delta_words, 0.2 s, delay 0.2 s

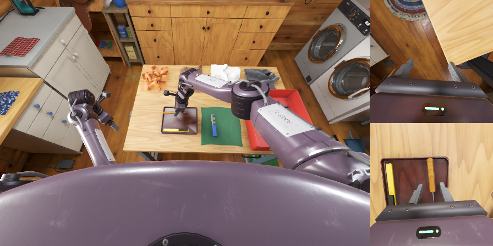R -56 700 436, -31 95 -2, -4 0 100, 42. L -393 622 309, 0 100 -1, 84 -1 -54, 92. Base. Head 0 63. Camera 735, 0 89 45, 100 0 0

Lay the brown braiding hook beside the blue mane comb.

R left 4 down 14 away 1 tipaway 0 B500500500 E500500
